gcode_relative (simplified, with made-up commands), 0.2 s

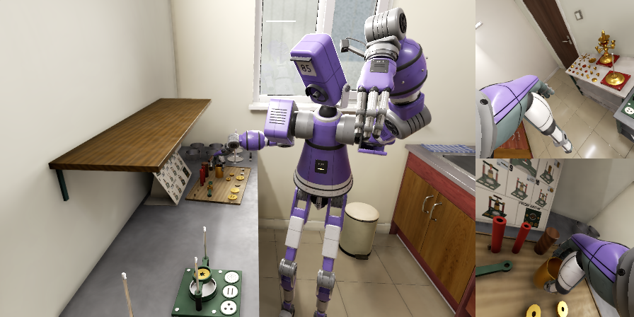R -161 -612 77, -1 -1 -100, -33 -94 2, 43, tips 15 17 124, 24 75 126, 6 75 125, -10 41 57. L 585 121 620, 0 0 -100, -100 0 0, 96, tips 15 12 123, 21 -106 124, 4 -106 125, -13 -107 122. Base. Camera 1240 104 783, -85 -36 -38, -39 92 0

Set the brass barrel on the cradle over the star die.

T1 G91 G1 X29.2 Y6.6 Z12.5 A0.4 B-0.3 C2.7 S28.8
T1 M100 (thumb) 0.8 0.1 -0.9
